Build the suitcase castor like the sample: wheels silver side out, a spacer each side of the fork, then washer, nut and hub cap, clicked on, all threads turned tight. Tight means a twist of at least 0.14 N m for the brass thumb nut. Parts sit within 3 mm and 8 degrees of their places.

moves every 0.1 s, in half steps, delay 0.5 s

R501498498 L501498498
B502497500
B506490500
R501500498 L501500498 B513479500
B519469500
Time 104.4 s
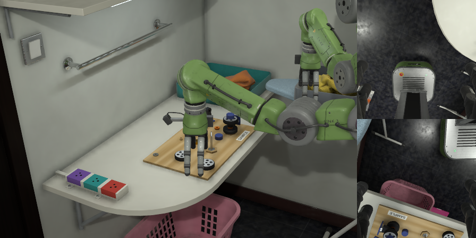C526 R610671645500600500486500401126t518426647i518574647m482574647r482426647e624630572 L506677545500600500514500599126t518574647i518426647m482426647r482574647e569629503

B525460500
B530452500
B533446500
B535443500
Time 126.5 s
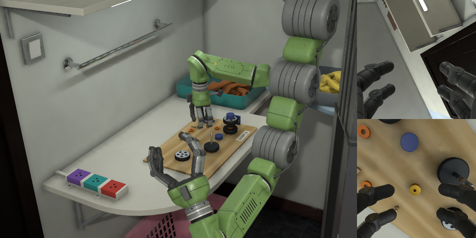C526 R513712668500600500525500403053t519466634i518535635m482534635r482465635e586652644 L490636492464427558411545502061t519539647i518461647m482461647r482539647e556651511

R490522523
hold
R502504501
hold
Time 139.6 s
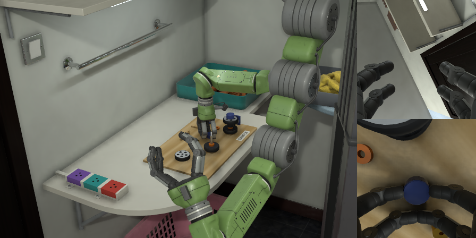C526 R520731676500600500521500402027t518479631i518522630m482506631r482495630e588655644 L490636492465427558411545502061t519539647i518461647m482461647r482539647e556650511

R505442507512444507500t500494499i500510505
R506444512515436507500t501500500i500504502
R508452522516432505500i500498497r500495500
R508462532518432504500i500496496
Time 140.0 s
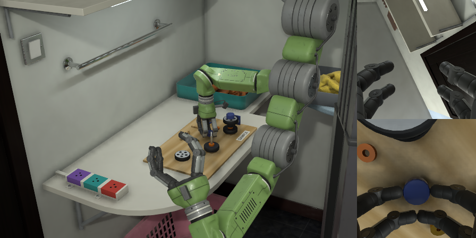C526 R520728676500600501525501403032t518476631i518524631m482508631r482492630e589654643 L490636492465427558411545502061t519539647i518461647m482461647r482539647e556650511

R510472539520434503500t500501500i500496497
R512480543522434502500i500496498
R512490546523434500500
R511494547524434499500
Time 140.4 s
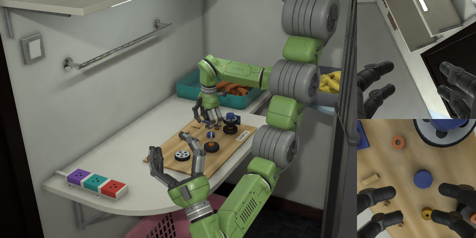C526 R520716678493599508559511420050t518469630i518535635m482527631r482473630e595653641 L490636492465427558411545502061t519539647i518461647m482461647r482539647e556650511

R512496546527434498500
R514496547528434497500
R514498550529436495500
R515498552531438494500
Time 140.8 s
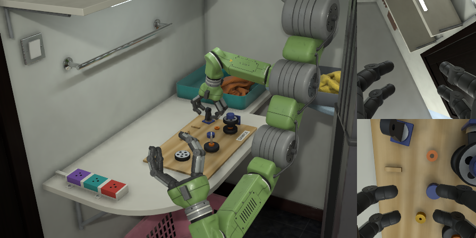C526 R522710685485598516589521458044t519471631i518531631m482529631r482471630e599651638 L490636492465427558411545502061t519539647i518461647m482461647r482539647e555650511

R515500552530440491500
R514502550529446492500
R510514539525456494500
R509528527521464493500
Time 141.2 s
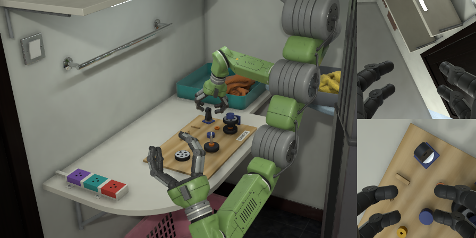C526 R524708695476594524597522508042t519471631i518529630m482529631r482471630e602651636 L490636492465427558411545502061t519539647i518461647m482461647r482539647e555650511

R504530514515474494500
R503526505510484497500
R502514501
R503506500
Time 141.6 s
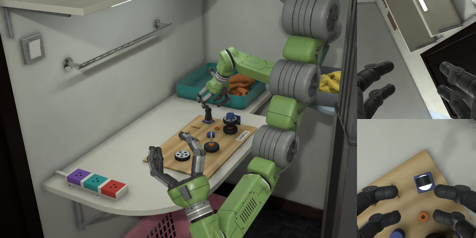C526 R526708706469590532585511552042t519471631i518529630m482529631r482471630e602651634 L490636492465427558411545502061t519539647i518461647m482461647r482539647e555650511

R503500500500500500500
hold
R502502501t500503500i500497500m500497500r500503500
R502514501t500505500i500495500m500495500r500505500
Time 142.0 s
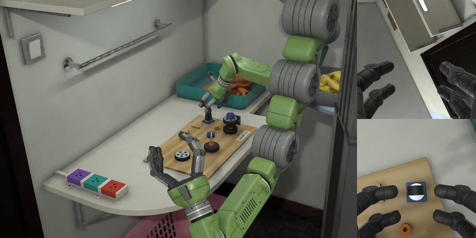C526 R526714710466587535573501568042t519471631i518529630m482529631r482471630e602652633 L490636492465427558411545502061t519539647i518461647m482461647r482539647e555650511

R500526500500498500500m500495500
R500534500503498500500t500503500i500495500m500495500r500505500
R501538498t500502500i500495500m500495500r500505500
R503530500t500502500i500495500m500495500r500505500
R503522500t500503500i500495500m500495500r500505500
